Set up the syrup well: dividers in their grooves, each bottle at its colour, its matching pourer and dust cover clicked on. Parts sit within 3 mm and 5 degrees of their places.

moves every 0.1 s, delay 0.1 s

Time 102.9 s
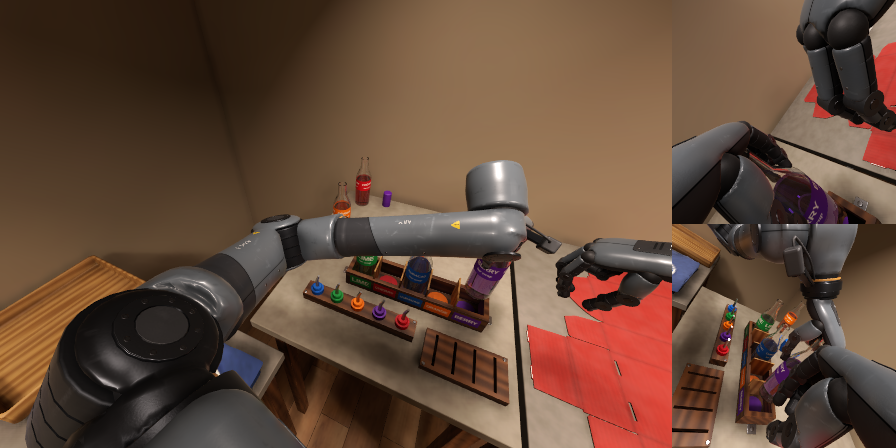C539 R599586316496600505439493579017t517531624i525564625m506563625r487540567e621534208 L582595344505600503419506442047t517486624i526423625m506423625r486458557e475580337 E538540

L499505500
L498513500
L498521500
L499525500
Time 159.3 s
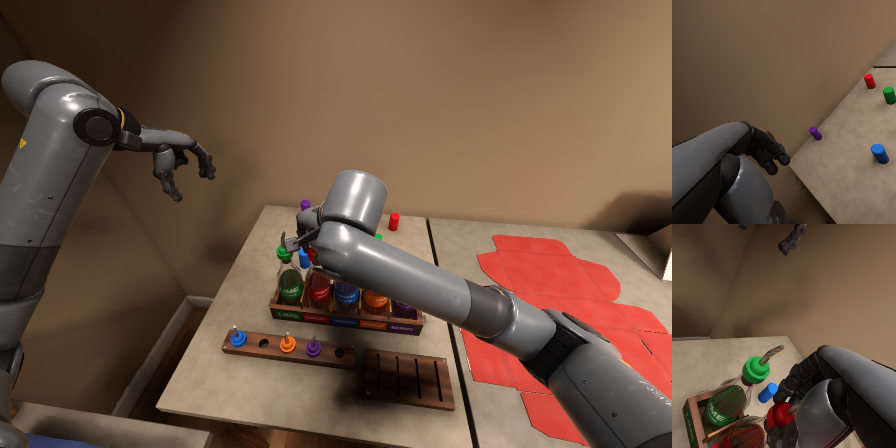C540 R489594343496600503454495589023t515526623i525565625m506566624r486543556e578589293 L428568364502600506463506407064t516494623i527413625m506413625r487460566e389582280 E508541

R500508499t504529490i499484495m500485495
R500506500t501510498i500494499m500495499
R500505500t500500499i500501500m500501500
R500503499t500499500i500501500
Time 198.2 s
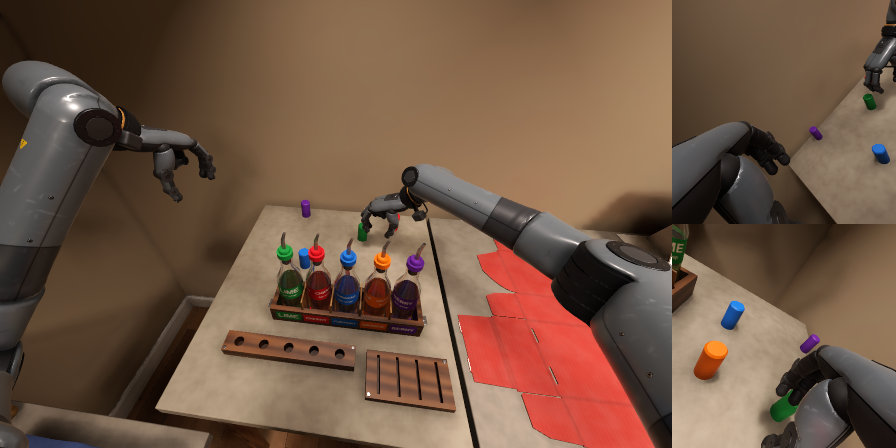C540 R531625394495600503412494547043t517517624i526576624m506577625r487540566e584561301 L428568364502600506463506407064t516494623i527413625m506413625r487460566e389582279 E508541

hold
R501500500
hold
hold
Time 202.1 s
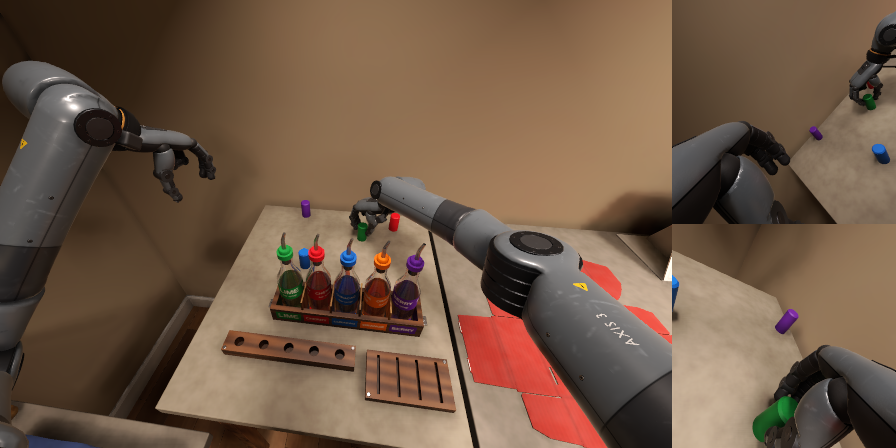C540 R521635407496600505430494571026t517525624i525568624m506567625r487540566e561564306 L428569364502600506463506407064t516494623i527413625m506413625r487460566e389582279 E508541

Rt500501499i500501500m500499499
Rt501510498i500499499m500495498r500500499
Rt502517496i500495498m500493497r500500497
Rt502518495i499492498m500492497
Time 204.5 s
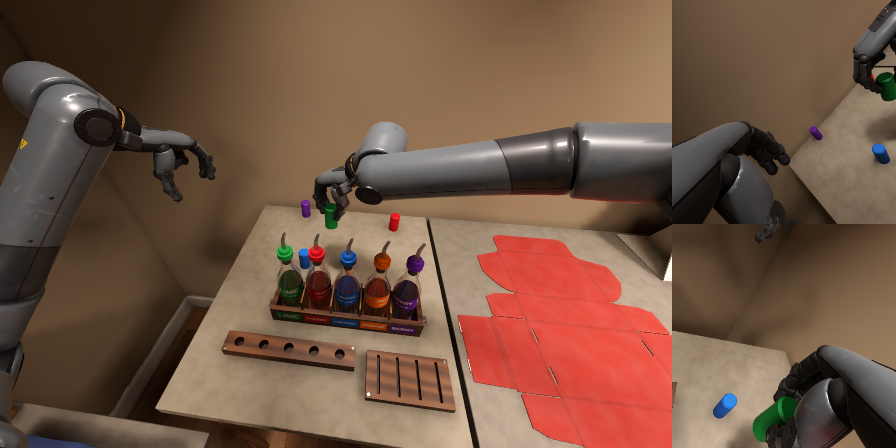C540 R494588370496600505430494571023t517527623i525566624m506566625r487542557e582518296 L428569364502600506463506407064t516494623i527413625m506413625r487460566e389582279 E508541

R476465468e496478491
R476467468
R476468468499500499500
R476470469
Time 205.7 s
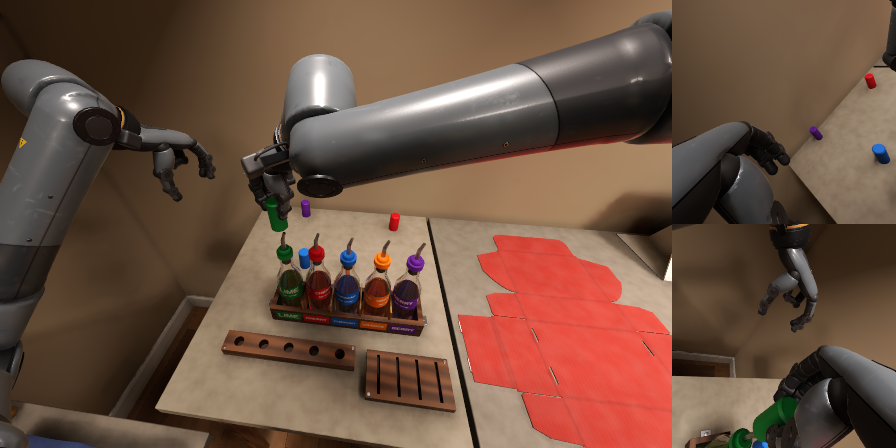C541 R473565342497600504430495571023t517527623i525566624m506566625r487542557e576504290 L428568364502600506463506407064t516494623i527413625m506413625r487460566e389582278 E508541

hold
hold
hold
R500508500
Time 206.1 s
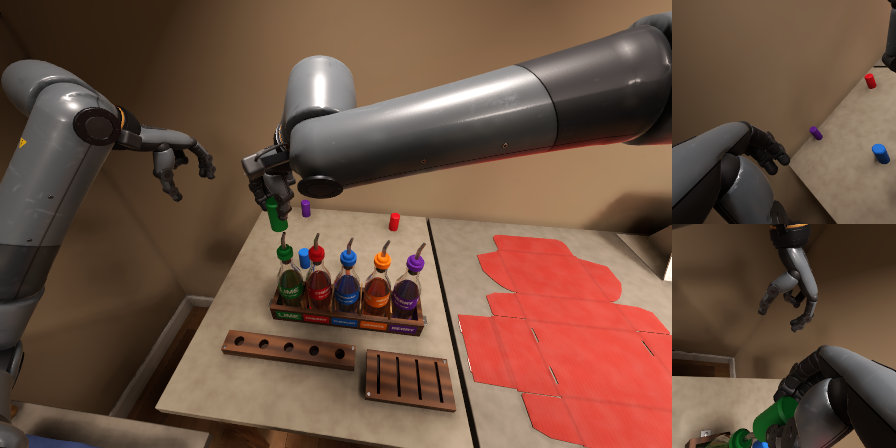C540 R473565343497600504430495571023t517527623i525566624m506566625r487542557e576504291 L428568364502600506464506407064t516494623i527413625m506413625r487460566e389582279 E508541

R500516500501500501500
R500519500
R500520500
R500521500e498506505
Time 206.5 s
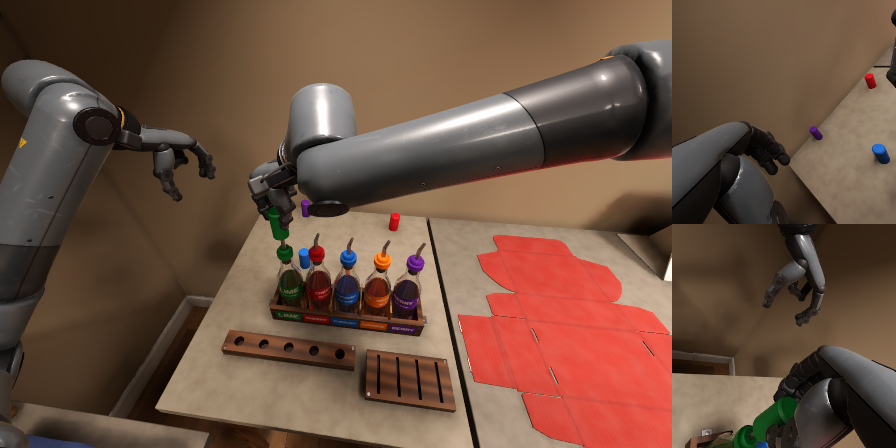C540 R473573343496600505430494571023t517527623i525566624m506566625r487542557e576507293 L428568364502600506463506407064t516494623i527413625m506413625r487460566e389582279 E508541

R500522500e498506505
R500518500
R500515500
R500508500
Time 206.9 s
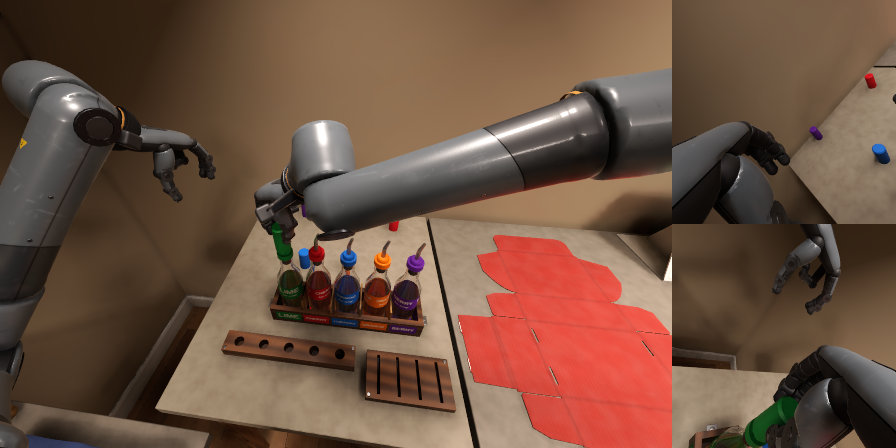C540 R473582343496600505430494571023t517527623i525566624m506566625r487542557e575510295 L428569364502600506463506407064t516494623i527413625m506413625r487460566e389582279 E508541

hold
hold
hold
Rt501514496i500493498m500492497
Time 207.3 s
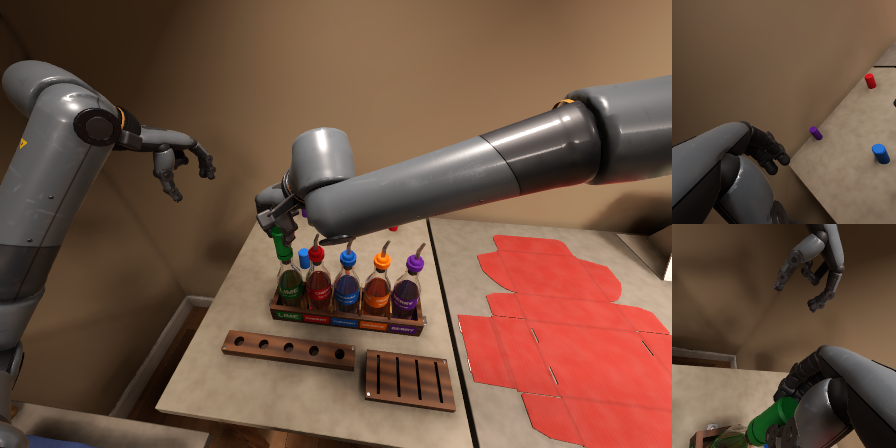C540 R473582343496600505430494571023t517527623i525566624m506566625r487542557e575510295 L428569364502600506463506407064t516494623i527413625m506413625r487460566e389582279 E508541

Rt500505499i500498499m500497499
Rt500499500i500501500m500501500
R500498500t500499500
R500492499t500499500i500502500m500502500
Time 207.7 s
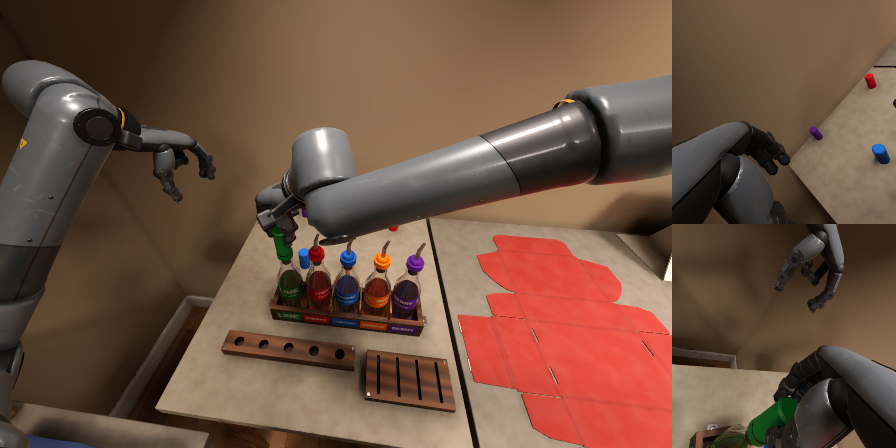C540 R473582343496600505430494571026t516525623i525567624m506567625r487542557e575510295 L428569364502600506463506407064t516494623i527413625m506413625r487460566e389582279 E508541

R500485499t500498500i500503500m500502500
R502481498t500495500i501506500m500506500r500499502
R504482496r500499505
R509489491r500498506
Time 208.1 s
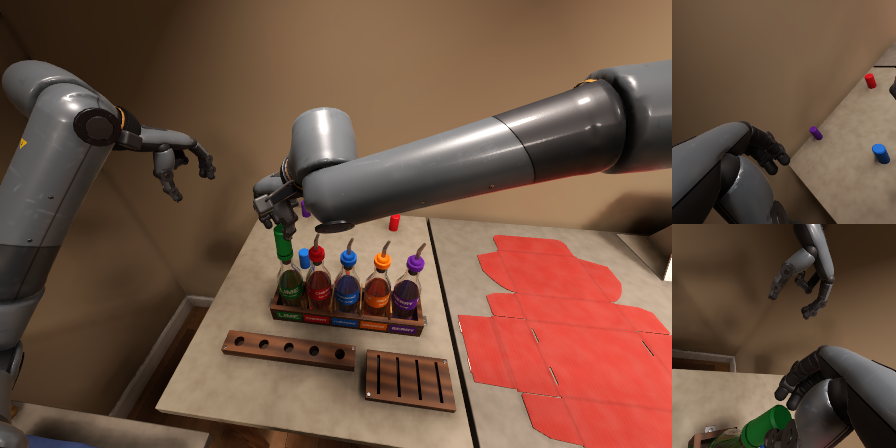C540 R474576342496600505430493571034t516522623i526572624m506572625r487541558e576508293 L428569364502600506463506407064t516494623i527413625m506413625r487460566e389582279 E508541

R512498488t501499500r500499506e512494491
R509505491r500500505
R504509496
R501512499r500500502
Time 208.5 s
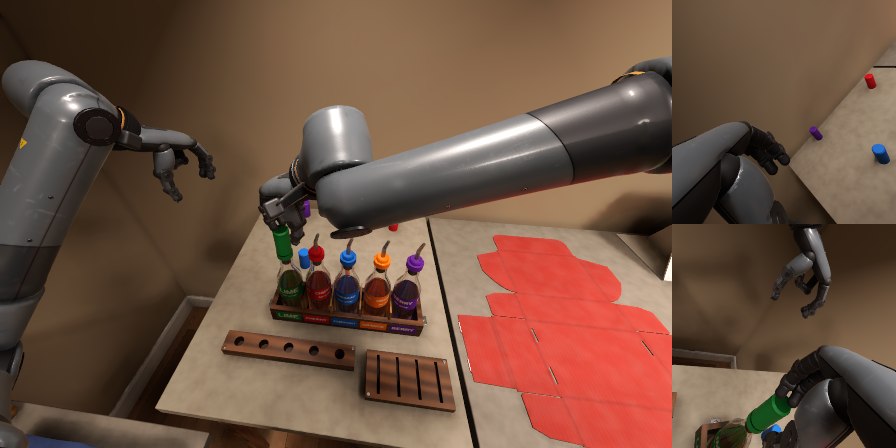C540 R477575338496600505430493571037t517520623i526573624m506574625r487540565e580506291 L428568364502600506463506407064t516494623i527413625m506413625r487460566e389582279 E508541

R501515500
R501519500
R502522500i500501501
R502523500
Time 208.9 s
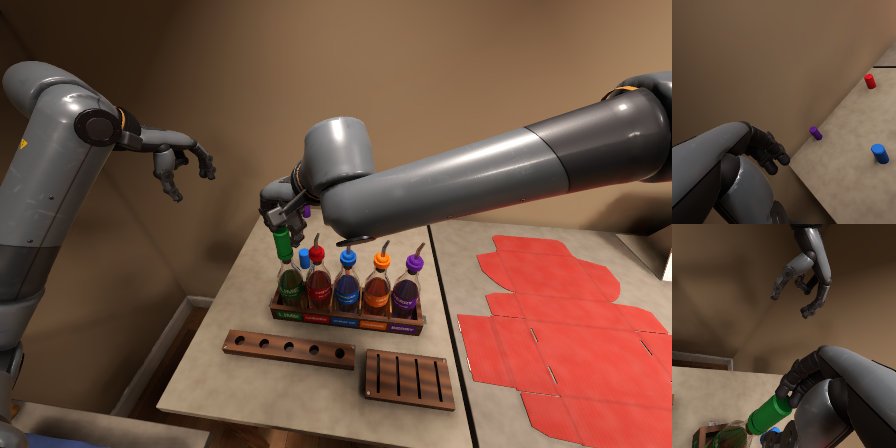C540 R477577339493599508430490571036t517520623i526573624m506573623r487540567e581508293 L428568364502600506463506407064t516494623i527413625m506413625r487460566e389582280 E508541

R502522500
Rm500502502
hold
R502520500i500502502m500502503
R502514501
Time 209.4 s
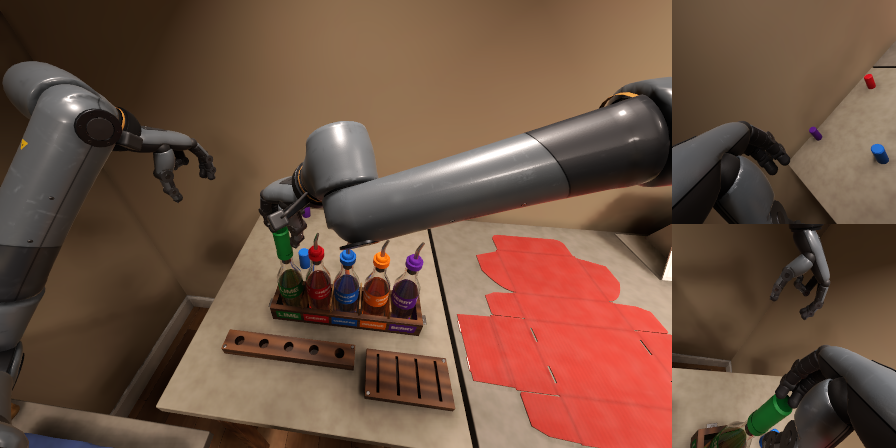C540 R477577339493599509430488571037t517520623i526573624m506573623r487540567e582509293 L428568364502600506463506407064t516494623i527413625m506413625r487460566e389582280 E508541

R502506501t500496500i500506501m500506502
R501498501496501497500i501507501m500507502e495491497
R500491501497502498500i501507500m500507501
R498487502499508499500i500502499m500504500
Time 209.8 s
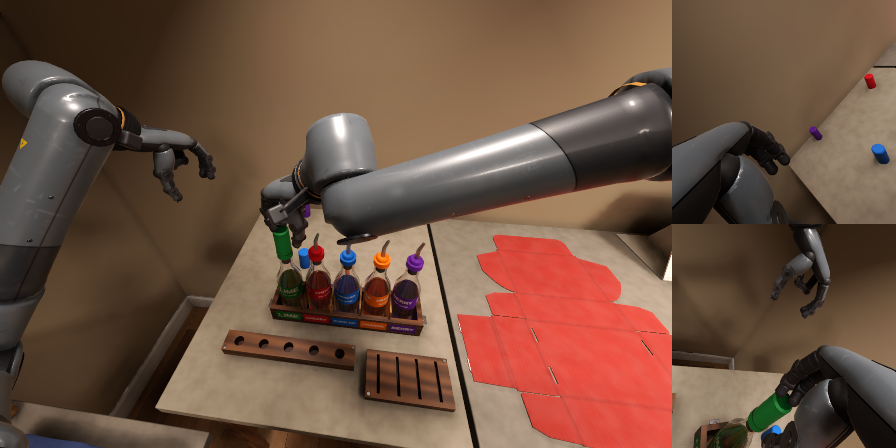C541 R478575338495600506431492572046t517517623i526579626m506579626r487540567e581506290 L428569364502600506463506407064t516494623i527413625m506413625r487460566e389582278 E508541

R497489502500514499500i500498499m500499499
R496493503500516499500m500497499
R495496505500517500500e483492500
R494498506500517500500e481492500
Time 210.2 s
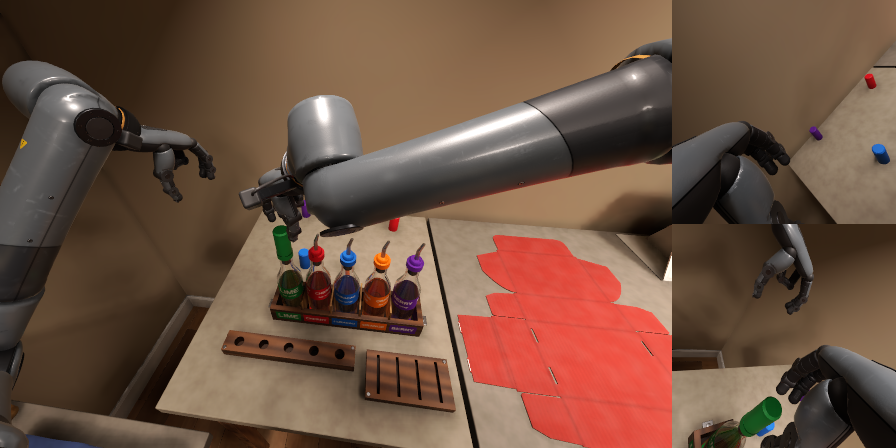C540 R476571340497600506447493584046t517516623i526578625m506578625r487540567e575502290 L428569364502600506464506407064t516494623i527413625m506413625r487460566e389582279 E508541

R494499506500516500500e481494502
R495500506500516500500e480496503
R495502505500516500500
R497505503500514500500
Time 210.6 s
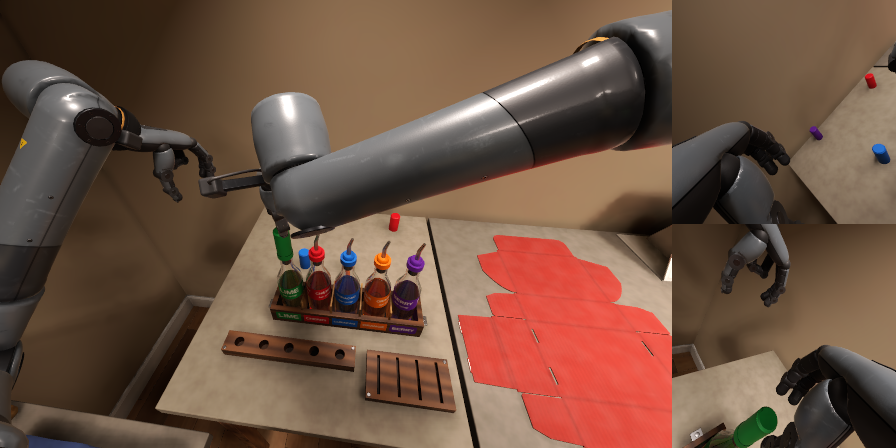C540 R474571342498600506470494595046t517516623i526578625m506578625r487540567e567500291 L428569364502600506464506407064t516494623i527413625m506413625r487460566e389582279 E508541

R498507502500510500500
R499506501500505500500
hold
hold
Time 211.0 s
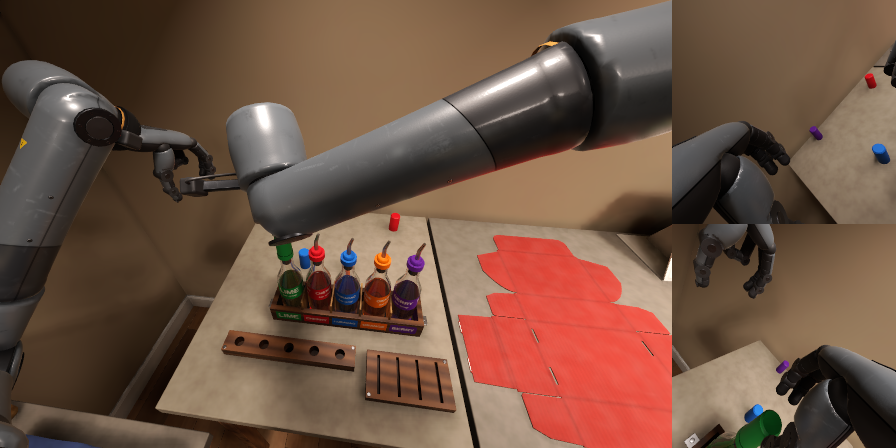C541 R473573343498600506482494598046t517516623i526578625m506578625r487540567e564501291 L428569364502600506464506407064t516494623i527413625m506413625r487460566e389582279 E508541

hold
hold
R500509499
R500518499
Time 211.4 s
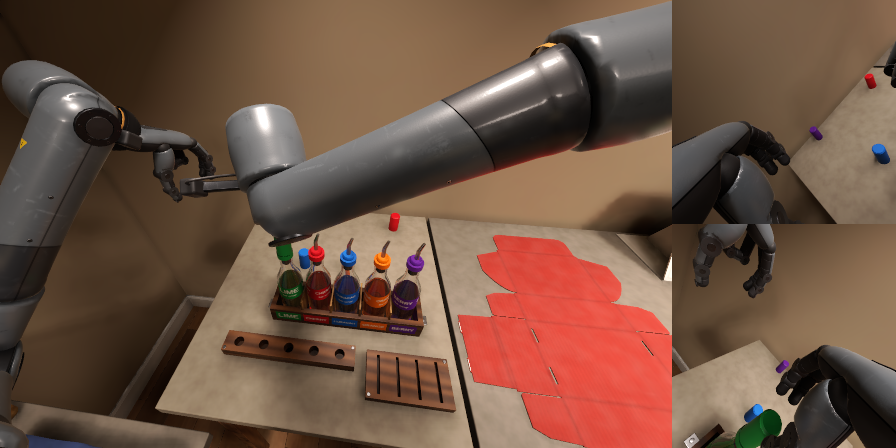C540 R473573343498600506482494598046t517516623i526578625m506578625r487540567e563501292 L428569364502600506463506407064t516494623i527413625m506413625r487460566e389582279 E508541

R500524499500500499500
R501526500e494508506
R501528500e494509507
R500528500e495511508
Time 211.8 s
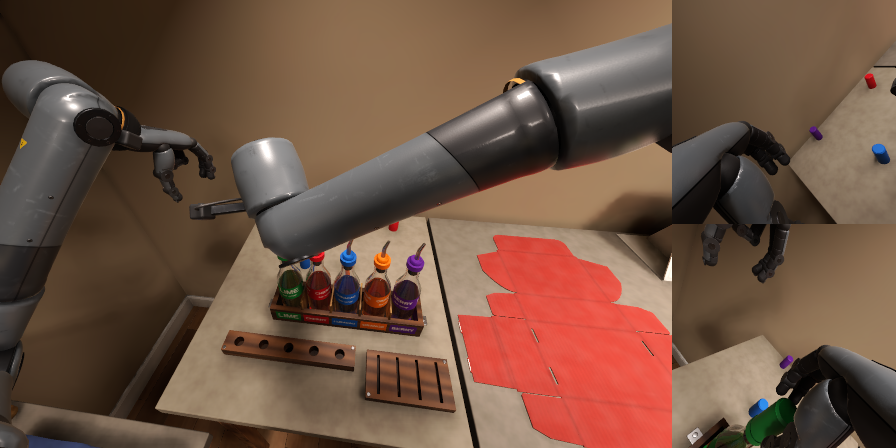C541 R473584343499600506482494598046t517516623i526578625m506578625r487540567e561505295 L428569364502600506463506407064t516494623i527413625m506413625r487460566e389582279 E508541

R500523500e496510507
R500518500
R500509500
hold
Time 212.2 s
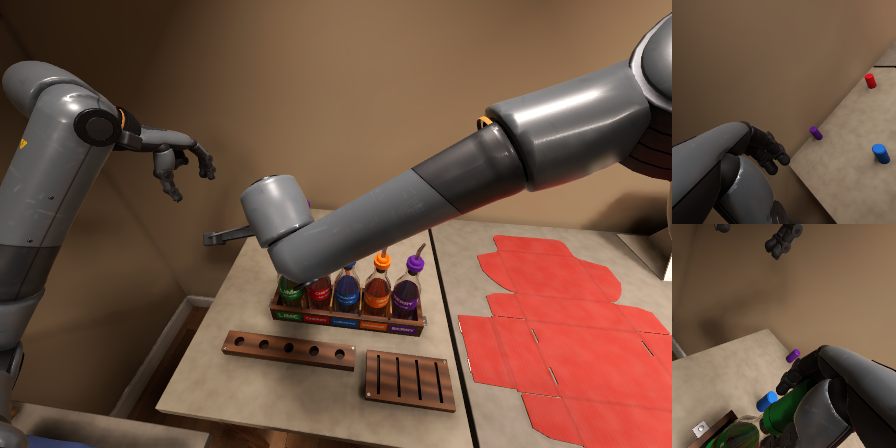C541 R473594343499600506482494598046t517516623i526578625m506578625r487540567e559509297 L428569364502600506464506407064t516494623i527413625m506413625r487460566e389582278 E508541

hold
Rt500502500i500497500m500497500
Rt500504500i500495500m500495500
Rt500504500i500495500m500495500
Rt500504500i500495500m500494500
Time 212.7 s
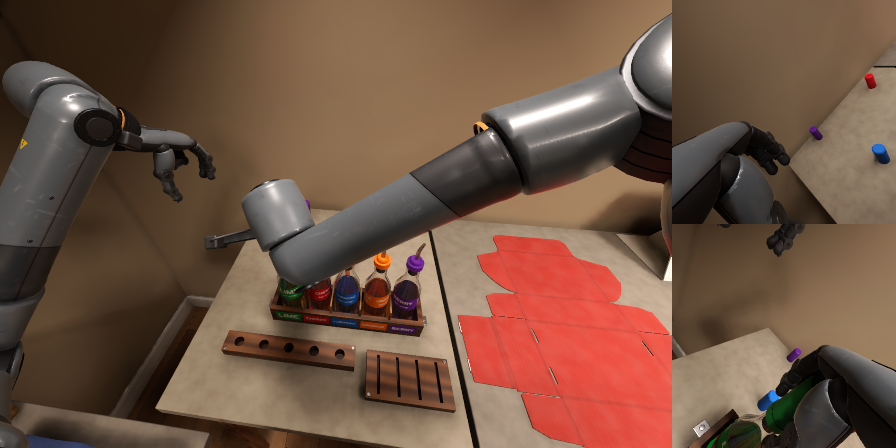C540 R473594343499600506482494598041t517518623i526575625m506575625r487540567e560509297 L428569364502600506463506407064t516494623i527413625m506413625r487460566e389582279 E508541

Rt500504500i500495500m500494500
Rt500504500i500495500m500494500
Rt500504500i500495500m500494500
Rt500504500i499495500m500500499
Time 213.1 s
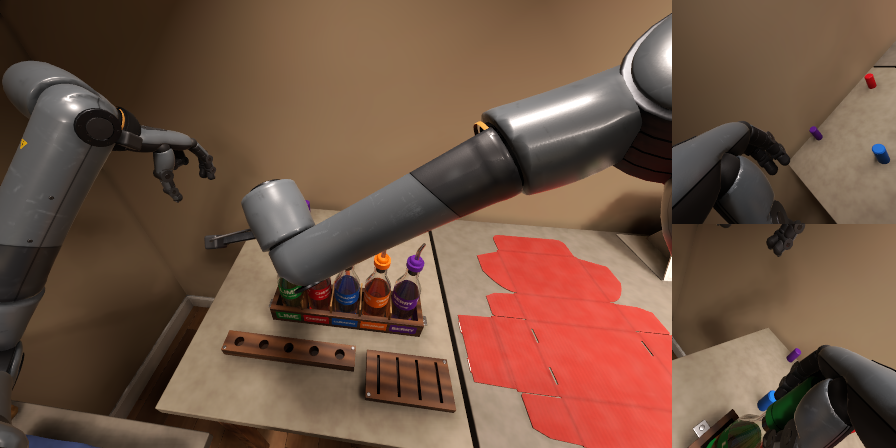C540 R473594343499600506482494598029t517523624i525568625m506568625r487540567e560509297 L428569364502600506463506407064t516494623i527413625m506413625r487460566e389582279 E508541

Rt500501500i500499500m500498499
Rt501510498i500496499m500494498r500500499
Rt501517495i499492497m500490496r500500497
Rt501518495i499491497m500490496
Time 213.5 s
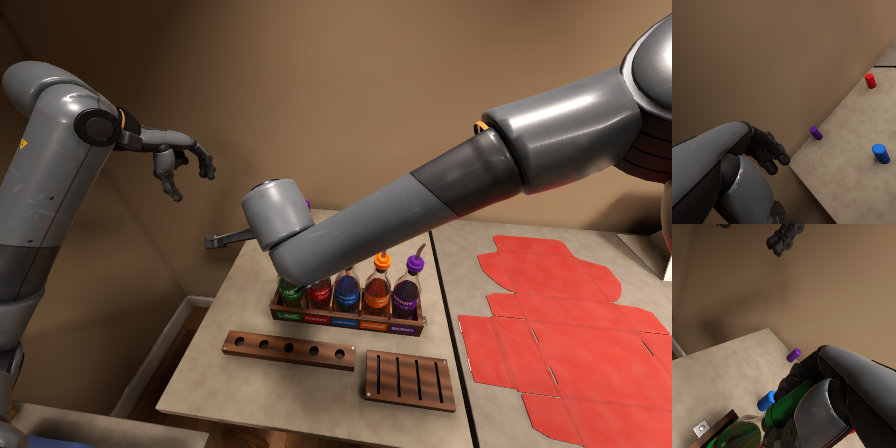C540 R473594343499600506482494598026t517524624i525567625m506567625r487540566e560509297 L428569364502600506463506407064t516494623i527413625m506413625r487460566e389582279 E508541

Rt501518495i499490497m500489496r500500497
Rm500490497r500500497
Rr500500497
Rr500500497
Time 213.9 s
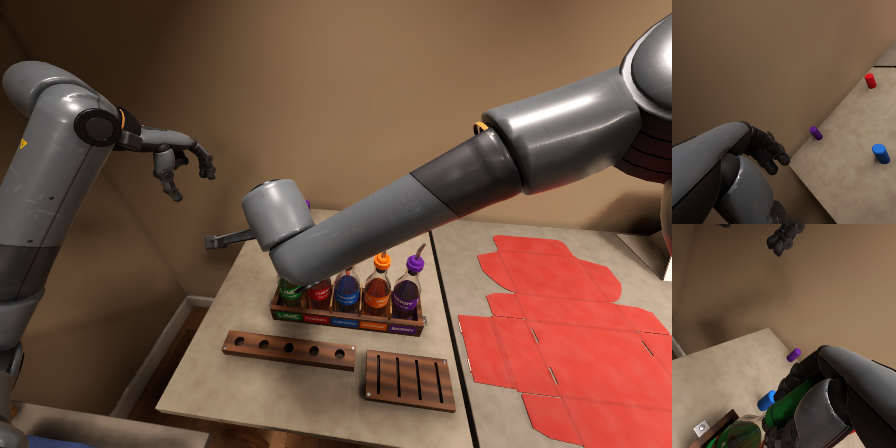C540 R473594343499600506482494598025t517525623i525566624m506566625r487540562e560509297 L428569364502600506463506407064t516494623i527413625m506413625r487460566e389582279 E508541

hold
Rr500501497
R500498499
R500496500
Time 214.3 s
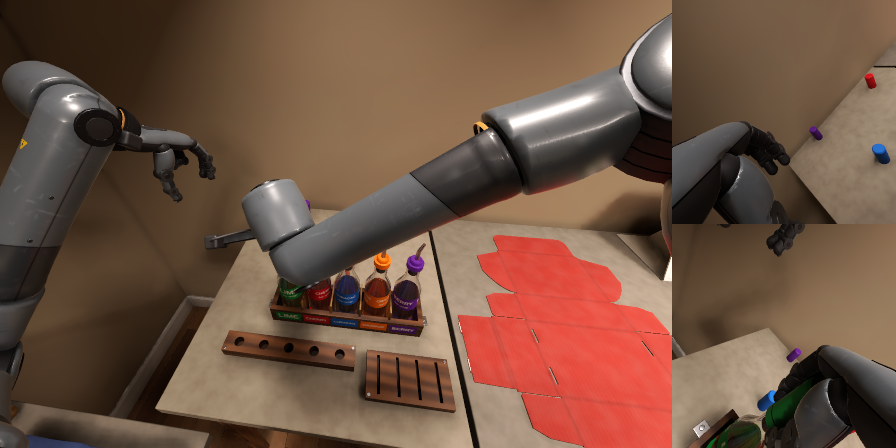C541 R473594343499600506482494598025t517525623i525566624m506566625r487541558e560509297 L428569364502600506463506407064t516494623i527413625m506413625r487460566e389582278 E508541

R499495501r500501499
R498494502t502521494i499490497m500489496
R498496501t503523493i499488497m500487495r500501499
Rt503526492i499487497m500486495
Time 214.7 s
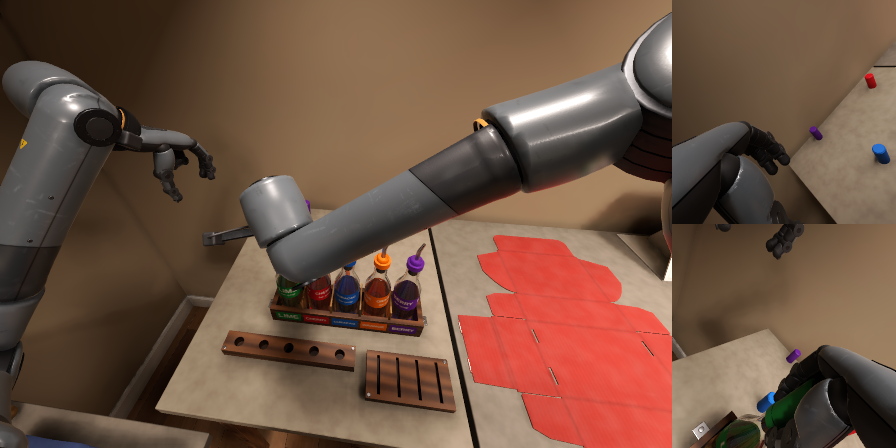C541 R472593343499600506482494598025t517525623i525566624m506566625r487542557e559509297 L428569364502600506463506407064t516494623i527413625m506413625r487460566e389582278 E508541

R500496499i499487496
hold
hold
hold
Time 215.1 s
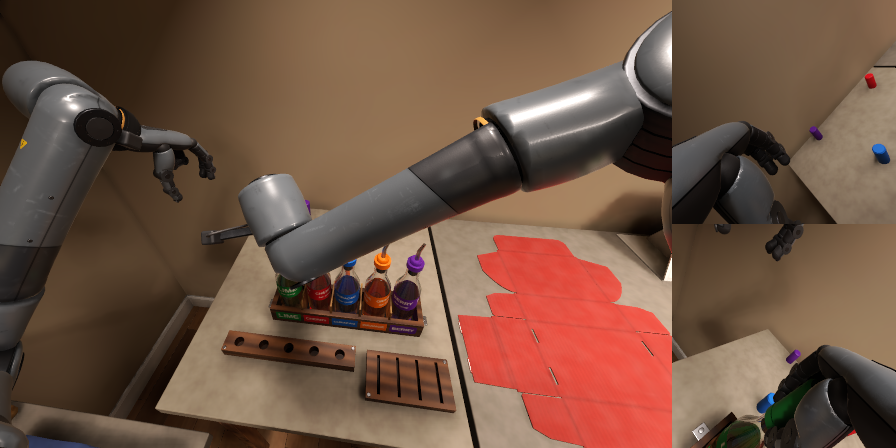C541 R472592343499600506482494598025t517524624i525565625m506565625r486542556e559509297 L428569364502600506463506407064t516494623i527413625m506413625r487460566e389582278 E508541

hold
hold
hold
hold
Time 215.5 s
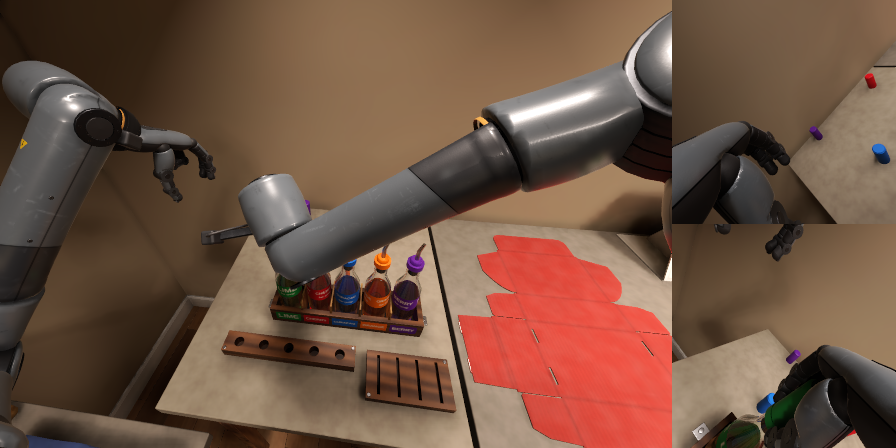C541 R472592343499600506482494598025t517524624i525565625m506565625r486542556e559509297 L428569364502600506463506407064t516494623i527413625m506413625r487460566e389582278 E508541

hold
R501500500
R502501500
R502502500
